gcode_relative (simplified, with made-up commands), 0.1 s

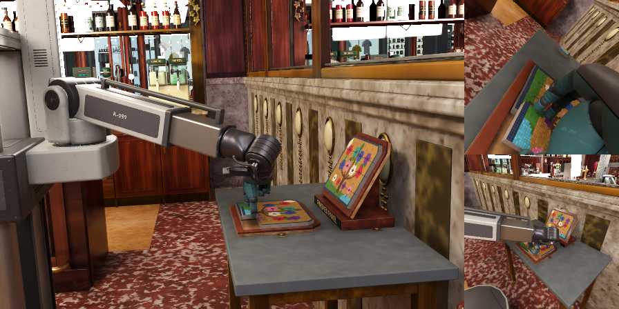R 502 -217 50, 1 20 -98, 8 98 20, 43, tips 14 16 122, 23 75 123, 6 75 123, -8 29 64, -17 31 57. Base. Camera 252 -1477 410, 16 97 -16, 99 -17 -4

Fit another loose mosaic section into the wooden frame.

G91 G1 X-0.7 Y0.0 Z-5.2 A0.0 B0.0 C0.0 S28.7
